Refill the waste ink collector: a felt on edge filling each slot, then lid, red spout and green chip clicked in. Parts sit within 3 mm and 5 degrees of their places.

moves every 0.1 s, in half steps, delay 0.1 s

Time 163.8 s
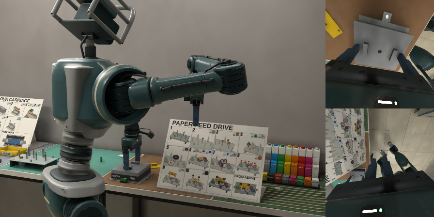C509 R532572616500600500493500400019e550523544 L469634694501600501466501406110e409553728

L568480538500526502460e550488504
L587490547500532502460
L595496550500536500460
L597500550500536500461
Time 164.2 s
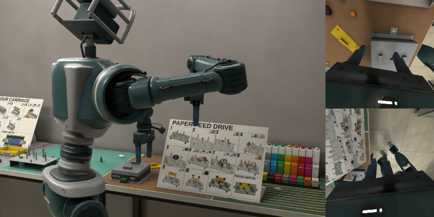C509 R532572616500600500493500400019e550523544 L484630702500600501448501414074e417551728

L596500552500536500500
L594500552500536500500
L594502552500536498500e577502481
L596502552500538498500
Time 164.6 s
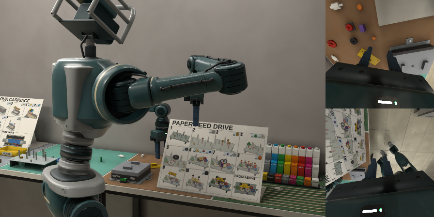C509 R532572616500600500493500400019e550523544 L504630713500600500428500431039e433552726

L595506550500536500500
L581520544500534500500
L564536536500530500500
L538542521502520498500
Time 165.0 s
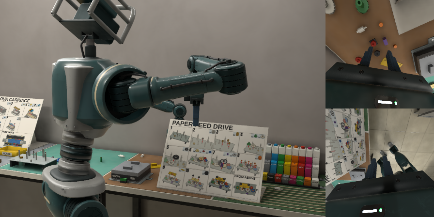C509 R532572616500600500493500400019e550523544 L523633722499600499413499452040e450555719

L515536508502510498500
L500522502
L498510502
hold
